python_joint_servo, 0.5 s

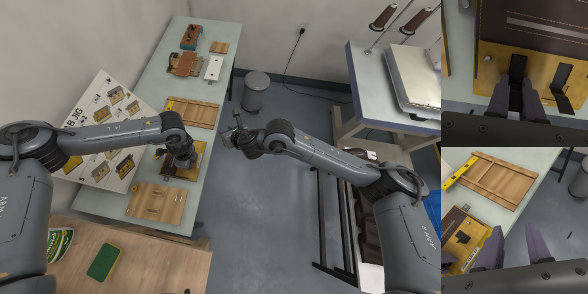R joints 62 32 -76 107 -48 -46 -76, 554 -6 969, 61 36 -71, 51 -86 0, 34. L joints 83 31 -106 100 -72 -9 59, 445 147 859, 0 0 -100, 99 -16 0, 20. Torso joints 442. Base. Camera 220 2 1552, 41 2 -91, 4 -100 0
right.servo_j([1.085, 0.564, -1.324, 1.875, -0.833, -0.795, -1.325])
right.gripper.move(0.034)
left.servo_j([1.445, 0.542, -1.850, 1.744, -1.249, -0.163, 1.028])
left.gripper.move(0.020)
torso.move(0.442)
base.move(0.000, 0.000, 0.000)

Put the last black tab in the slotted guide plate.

left.servo_j([1.436, 0.548, -1.850, 1.742, -1.236, -0.168, 1.026])
left.gripper.move(0.000)
